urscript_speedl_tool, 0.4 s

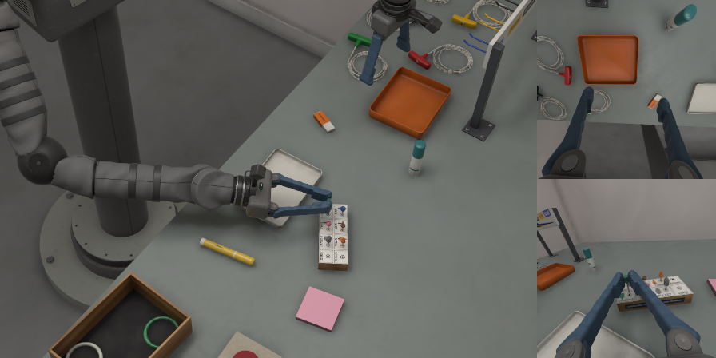R 147 1508 1096, 99 14 -4, -4 0 -100, 8. L 288 1420 1419, 0 100 0, -66 0 -75, 124. Camera 1581, 2 79 61, 100 -2 0

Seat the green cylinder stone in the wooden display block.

speedl(in_tool([-0.002, -0.001, 0.002, 0.00, 0.00, 0.00]), a=5) # right
rq_move(244) # right
speedl(in_tool([0.000, 0.000, 0.000, 0.00, 0.00, 0.00]), a=5) # left
rq_move(0) # left
